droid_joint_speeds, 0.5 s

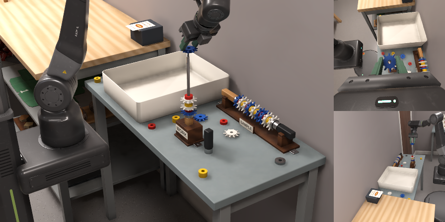R joints 33 27 70 35 105 61, 452 -170 352, 1 65 -76, 100 -2 -1, 35. Torso joints 422. Base. Camera -380 -1478 979, 43 76 -49, 86 -51 -4

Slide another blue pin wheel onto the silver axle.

[-0.05, -0.01, 0.04, 0.01, -0.05, 0.01, 0.74, 0.000, 0.000, 0.000, 0.000]
